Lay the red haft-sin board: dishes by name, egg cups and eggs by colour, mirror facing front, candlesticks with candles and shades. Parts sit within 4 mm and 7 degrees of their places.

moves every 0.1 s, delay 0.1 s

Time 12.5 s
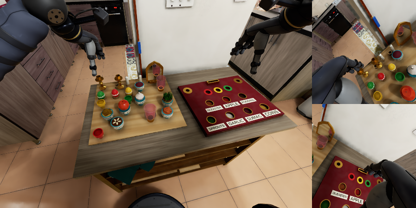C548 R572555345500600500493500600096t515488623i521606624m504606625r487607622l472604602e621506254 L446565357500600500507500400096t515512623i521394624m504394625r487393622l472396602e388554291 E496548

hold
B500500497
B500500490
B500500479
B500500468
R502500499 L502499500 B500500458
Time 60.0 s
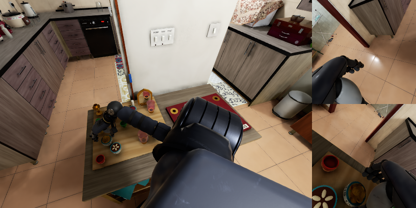C547 R429663335500600500404500472070t515504624i521589625m504589625r488590622l473590609e523631316 L383611196500600500596500471096t515512623i521394624m504394625r487393622l472396602e428555110 E439547

R500500501500500500500
R501502500
R501511500
R500520500
R500523500
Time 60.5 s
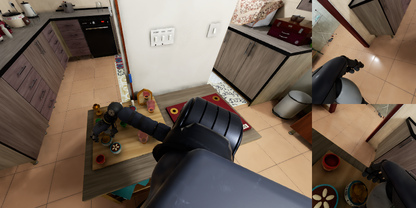C547 R429667335500600500404500472070t515504624i521589625m504589625r488590622l473590609e523631315 L383611196500600500596500471096t515512623i521394624m504394625r487393622l472396602e428555111 E439547

R500520500
R500512500
hold
hold
hold
hold
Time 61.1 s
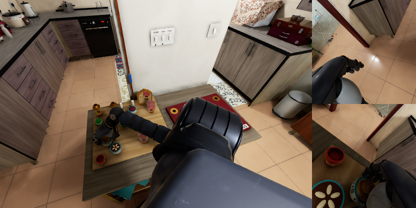C547 R429674335500600500404500472070t515504624i521589625m504589625r488590622l473590609e523632314 L383611196500600500596500471096t515512623i521394624m504394625r487393622l472396602e428555111 E439547

Rt500504500i500495500m500496500r500497500l500496500
Rt500512500i500487500m500488500r500489500l500489500
Rm500488500r500489500
Rt500510500i500495500m500495500r500494500l499493499
Rt500499500r500494500
Rt500507500i500497500m500499500l500498500
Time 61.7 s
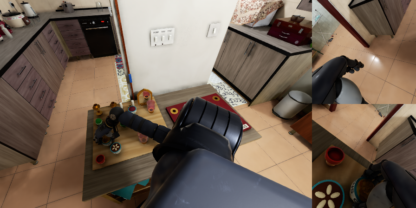C547 R429674335500600500404500472053t515512625i521580625m504580626r488579622l472579609e523632314 L383611196500600500596500471096t515512623i521394624m504394625r487393622l472396602e428555111 E439547

Rt501513498i500492499m500496499
Rt501518498i499490499m500495499
R500498500t501516498
R501488500t501518498i499488499m500493499r500497500l500497500
R503476503500501500500e501499503
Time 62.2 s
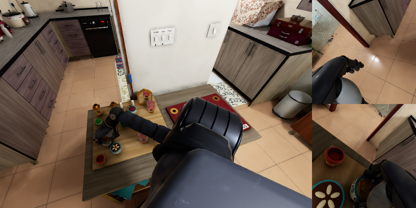C547 R429673334500600500404500472051t515513625i521579625m503580625r488575622l473577609e523632314 L384611196500600500596500471096t515512623i521394624m504394625r487393622l472396602e429555110 E439547

R514469511500505500500m501493499
R526466520500509500500
R535471526500511500500
R540477529500513500500
R543482529500514500500e530496500
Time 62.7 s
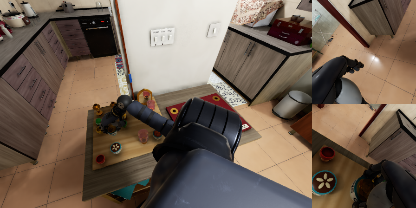C547 R441657344500600500401500486051t515513625i521579626m504580626r488572622l473574609e531630317 L383611196500600500596500471096t515512623i521394624m504394625r487393622l472396602e428555110 E439547

R543484529500514500500e529496497
R544487528500514499500e529494496
R545488527500515499500e528494494
R547489526500515500500e527495491
R548490525500515500500e525495490
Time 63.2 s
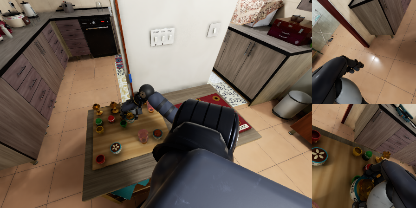C547 R466649360500600500401500514051t515513625i521579626m504580626r488572622l473574609e548627315 L384610196500600500596500471096t515512623i521394624m504394625r487393622l472396602e429555110 E439547

R548490523500515499500e523494489
R549491522500515499500e521495488
R549492521500516499500
R550492519500516499500
R551493518500516500500
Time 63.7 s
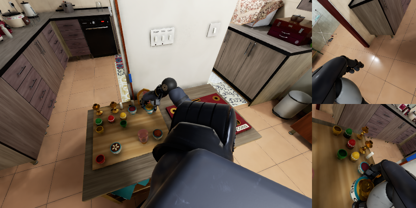C547 R493644372500600500410500543051t515513625i521579626m504580626r488572622l473574609e561625308 L384610196500600500596500471096t515512623i521394624m504394625r487393622l472396602e429555110 E439547

R551494516500516500500
R552494514500516499500
R552495513500516499500
R553496512500516500500
R553497510500516499500
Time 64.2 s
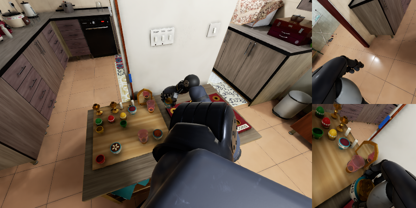C547 R522641381499600500427500568051t515513625i521579626m504580626r488572622l473574609e569622300 L383610196500600500596500471096t515512623i521394624m504394625r487393622l472396602e428555110 E439547

R553498508500516499500
R554499506500516499500
R554500504500516499500t500518497e504499487
R554500503500516500500
R554501501500516500500
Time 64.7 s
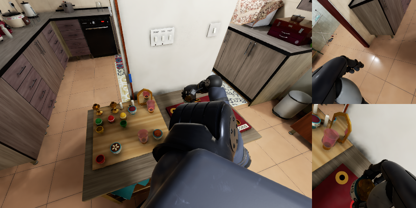C547 R552640384500600500451500587051t515513625i521579626m504580626r488572622l473574609e573621292 L383610196500600500596500471096t515512623i521394624m504394625r487393622l472396602e428555110 E439547

R554502499500516499500
R554503497500516499500
R554503496500516499500
R554504495500516499500
R554505493501515500500
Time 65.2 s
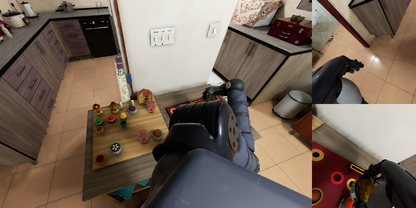C547 R583642383500600499481500598051t515513624i521579626m504580626r488572622l473574609e577619287 L383610196500600500596500471096t515512623i521394624m504394625r487393622l472396602e428555110 E439547

R553506491500515500500t501517498
R553506490500515499500
R552508489500515499500
R551512488500515499500
R549516487500514499500e501499500
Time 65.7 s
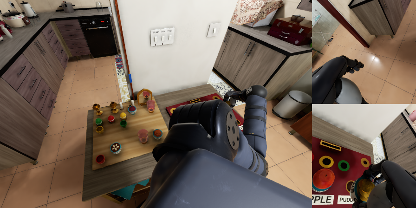C547 R612646378500600500510500600051t515513624i521579626m504580626r488572622l473574609e580616284 L383610196500600500596500471096t515512623i521394624m504394625r487393622l472396602e428555110 E439547

R547521486500513499500
R541529488500511500500
R533535490500509500500
R519533494500506499500
R507526498
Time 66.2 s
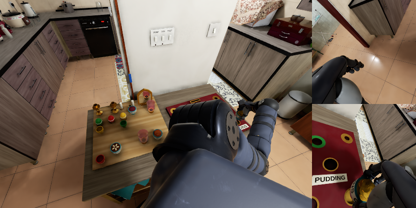C547 R635662371499600500531501595051t515513624i521579626m504580626r488572622l473574609e581615286 L383610196500600500596500471096t515512623i521394624m504394625r487393622l472396602e428555110 E439547

R501514500
hold
R499499500
hold
hold
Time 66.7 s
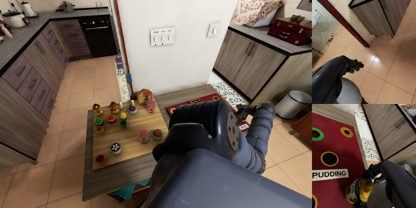C547 R636667371500600500531500595051t515513624i521579626m504580626r488572622l473574609e580616287 L383610196500600500596500471096t515512623i521394624m504394625r487393622l472396602e428555110 E439547

R499503500
R499507501
R500509500
R500508500
R500508500
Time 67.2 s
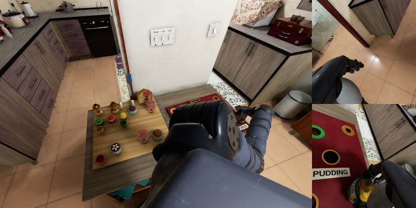C547 R636670371500600500531500595051t515513624i521579626m504580626r488572622l473574609e579616287 L383610196500600500596500471096t515512623i521394624m504394625r487393622l472396602e428555110 E439547

R500507501
R500504500
hold
hold
R500500500t501509499i500495499m500497499
Rt500499500i500499500m500499500
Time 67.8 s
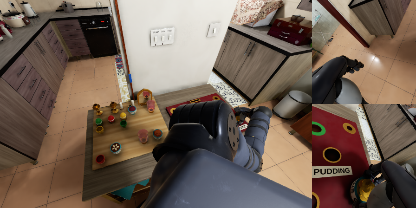C547 R636673371500600500531500595051t515513625i521579626m504580626r488572622l473574609e579617288 L383610196500600500596500471096t515512623i521394624m504394625r487393622l472396602e428555110 E439547

Rt500499500i500502500m500502500r500502500l500502500
Rt500498500i500503500m500503500r500503500l500503500
Rt500497500i500504500m500505500r500505500l500505500
Rt500493500i500508500m500508500r500512500l500511500
Ri500508500r500513500l500514499
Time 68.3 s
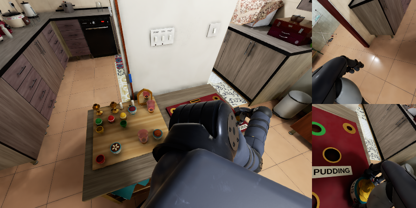C547 R636673371500600500531500595059t515509625i521583626m504584626r488576622l472578609e579617288 L383610196500600500596500471096t515512623i521394624m504394625r487393622l472396602e428555110 E439547

Rr500512499l500511499
Rt500499500
hold
R497494500
R493484502500498500500
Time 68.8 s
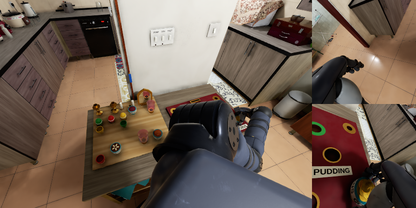C547 R635672371500600500531500595070t515504625i521590626m504589626r487590621l472592608e579617288 L383610196500600500596500471096t515512623i521394624m504394625r487393622l472396602e428555110 E439547

R483477504500495500500
R469474507500492500500
R458475509500489500500e493507492
R453479510500488501500
R451482510500487501500
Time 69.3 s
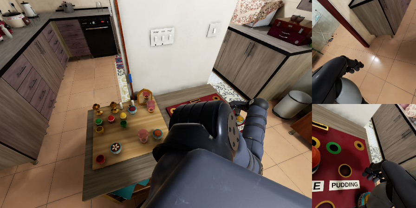C547 R620660375501600500518500598070t515504625i521590626m504589626r487590621l472591608e577618284 L383610196500600500596500471096t515512623i521394624m504394625r487393622l472396602e428555111 E439547

R451485508500486500500
R450487506500486500500
R449488505500486501500
R449489504500486501500
R449490504500485501500
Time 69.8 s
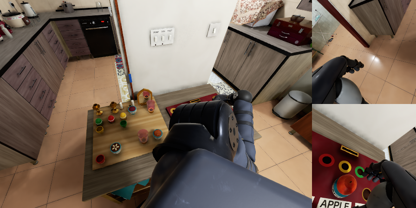C547 R592652379501600500492500600070t515504625i521590626m504589626r487590621l472591608e574621281 L383610196500600500596500471096t515512623i521394624m504394625r487393622l472396602e428555111 E439547

R449491502499485501500e494505503
R449491500499485501500
R448492498500485500500
R448492497500485500500
R449493495500485501500
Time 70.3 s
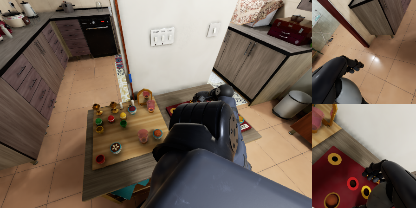C547 R563647379501600500464500593070t515504625i521590626m504589626r487590621l472591608e571623282 L383610196500600500596500471096t515512623i521394624m504394625r487393622l472396602e428555110 E439547

R449494494500485501500
R449495492500485501500
R449496490500485501500
R450497488500485500500e491505507
R450497486500485500500e490505508
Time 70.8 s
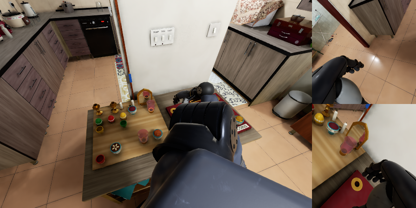C547 R535644374500600500438500579070t515504625i521590626m504589626r487590621l472591608e569625285 L383610196500600500596500471096t515512623i521394624m504394625r487393622l472396602e428555110 E439547

R450498485499484501500e491504509
R451500483499484501500e492504509
R451501482500485501500
R452501480500485500500
R453502479500485500500
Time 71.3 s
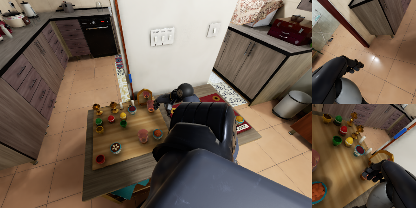C547 R507644365500600500418500557070t515504625i521590626m504589626r487590621l472591608e564627290 L383610196500600500596500471096t515512623i521394624m504394625r487393622l472396602e428555110 E439547

R454503477500485501500
R454503476500485501500
R455504475500486500500e482507509
R455505473500486500500
R456506472499486501500
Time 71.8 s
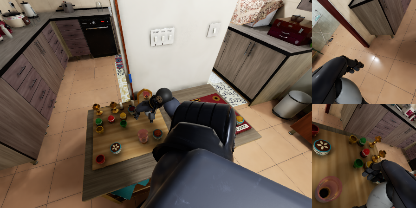C547 R481646351501600501405501532070t515504625i521590626m504589626r487590621l472591608e557630296 L383610196500600500596500471096t515512623i521394624m504394625r487393622l472396602e428555110 E439547

R458507471499486501500
R459509470500486501500
R460511469500486501500e477507501
R461514469500486500500e476507498
R464519469500488500500e479506497
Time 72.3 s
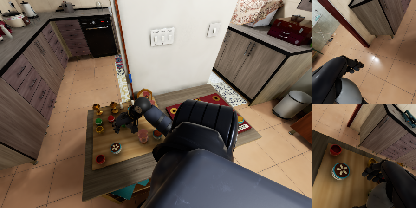C547 R458651335500600500400500505070t515504625i521590626m504589626r487590621l472591608e545634299 L383610196500600500596500471096t515512623i521394624m504394625r487393622l472396602e428555110 E439547

R468525471500489501500e484505494
R476527478499491501500e489504492
R487525488500495501500
R495518495
R499508498
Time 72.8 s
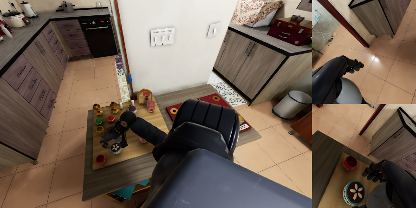C547 R445664323500600500401500489070t515504625i521590626m504589626r487590621l472591608e538636297 L384611196500600500596500471096t515512623i521394624m504394625r487393622l472396602e429555111 E439547

hold
hold
hold
R500508500
R501517500
R501520500
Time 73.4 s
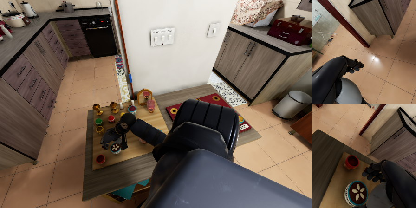C547 R445667323500600500401500489070t515504625i521590626m504589626r487590621l472591608e538636295 L384611196500600500596500471096t515512623i521394624m504394625r487393622l472396602e429555111 E439547

R500517500
R500510500
hold
hold
hold
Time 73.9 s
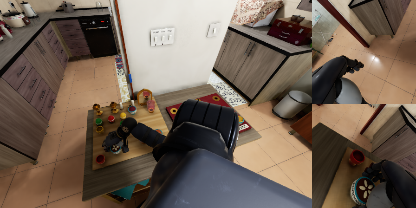C547 R445674323500600500401500489070t515504625i521590626m504589626r487590621l472591608e539636294 L383611196500600500596500471096t515512623i521394624m504394625r487393622l472396602e428555111 E439547

hold
hold
R501500500
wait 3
Rt500508500i500493500m500492500r500491500l500491501
Rt500511500i500489500m500488500r500487500l500487501
Rt500511500i500489500m500488500r500488500
Rt500503500i500496500m500498500r500495500l500497499
Rm500499500r500496500l500498500
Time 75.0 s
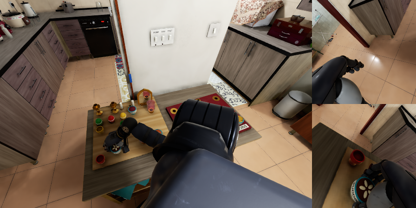C547 R445674323500600500401500489054t515512625i521581626m504580626r487579621l472579610e539636294 L384611196500600500596500471096t515512623i521394624m504394625r487393622l472396602e429555111 E439547

Rt501508499i500497499m500498499
Rt501515498i500493499m500495498
Rt501517498i499492499m501494499
R500494500t501518498i499489499m501492499r500498500l500498500
R501482500l500497500
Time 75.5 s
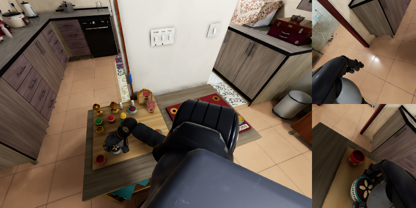C547 R445673323500600500401500489052t515514624i521580625m504581626r488575621l472577610e539636294 L384611196500600500596500471096t515512623i521394624m504394625r487393622l472396602e429555110 E439547

R506471507500502500500r500498500
R515465518499506500500m500492498e503498509
R523465527499509500500e507497509
R529469532500511499500e512495510
R532474535500512499500e515494510
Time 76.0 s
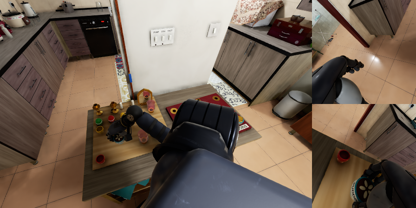C547 R453657332500600500400500499051t515513625i521579625m504580626r488573621l472575610e541635298 L384610196500600500596500471096t515512623i521394624m504394625r487393622l472396602e429555111 E439547

R534477536500513500500e515494508
R536479535500513500500e516494506
R537481534500514500500e515494505
R538483533500514499500e515494504
R539484533500514499500t500518497i500490499e514494503
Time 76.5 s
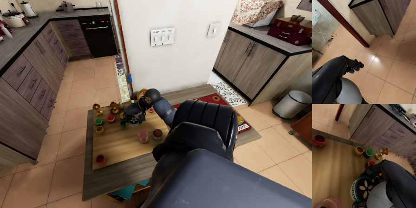C547 R473645351499600500403500525051t515513625i521579625m504580626r488573621l472575610e550632302 L384610196500600500596500471096t515512623i521394624m504394625r487393622l472396602e428555110 E439547

R541485532501515500500e514494502
R543487531501515500500e513495500
R544488529500515499500
R544489528500515499500
R546491526500515499500
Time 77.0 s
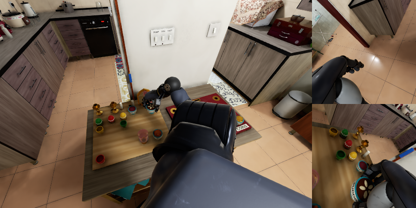C547 R496637368500600500414500551051t515513624i522579625m504580626r488573621l472575610e557628302 L383610196500600500596500471096t515512623i521394624m504394625r487393622l472396602e428555110 E439547

R547492525500515500500
R548494523500515500500
R549496521500516499500
R550498519500516499500
R551500518501515499500
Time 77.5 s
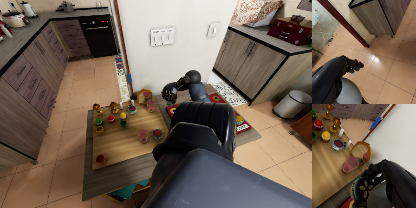C547 R523634381500600499433500574051t515513624i522579625m504580626r488573621l472575610e563625301 L383610196500600500596500471096t515512623i521394624m504394625r487393622l472396602e428555110 E439547

R551502516501515499500e505498495
R552503514500516500500
R552505512500516500500
R552506510500515499500
R552508508500515499500
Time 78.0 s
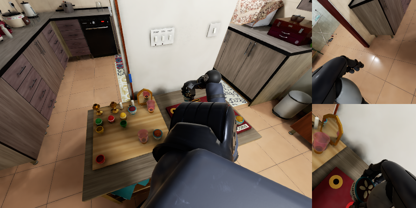C547 R552636389499600500458500591051t515513624i522579625m504580626r488573621l472575610e567624299 L383610196500600500596500471096t515512623i521394624m504394625r487393622l472396602e428555110 E439547

R552509507500515499500
R552510505500515499500
R552511503501514499500
R552514501501514500500
R551517500500514500500
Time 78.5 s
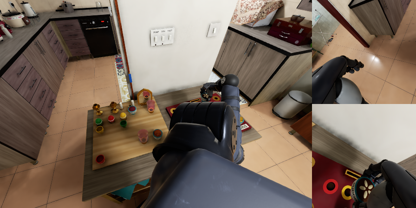C547 R581642392500600500485500599051t515513624i522579625m504580626r488573621l472575610e571622297 L383610196500600500596500471096t515512623i521394624m504394625r487393622l472396602e428555110 E439547

R549520499500513499500
R548523498500513499500
R544528497500512499500
R539533496500510499500
R529533497500507499500
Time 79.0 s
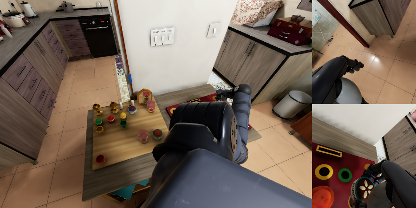C547 R607656391500600499509501600051t515513624i522579625m504580626r488573621l472575610e573620297 L383610196500600500596500471096t515512623i521394624m504394625r487393622l472396602e428555110 E439547

R515529499501504499500e494503505
R505519500t499518498e493504504
R500508500e497502501
R499501500500500500500
hold
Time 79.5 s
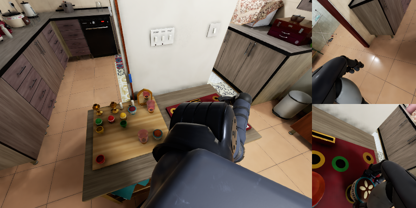C547 R614667391500600500515500599051t514513625i522579625m504580626r487573621l472575610e572621299 L384611196500600500596500471096t515512623i521394624m504394625r487393622l472396602e428555110 E439547

hold
R499502501
R498506501
R498508500t502518497
R499509500
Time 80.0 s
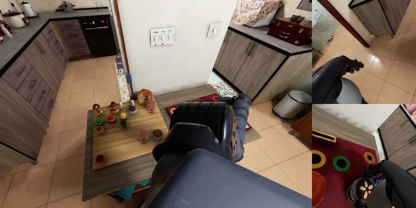C547 R613669391500600500515500599051t514513625i522579625m504580626r487573621l472575610e571621299 L383611196500600500596500471096t515512623i521394624m504394625r487393622l472396602e428555110 E439547

R500509500
R500507500
R500504500
hold
hold
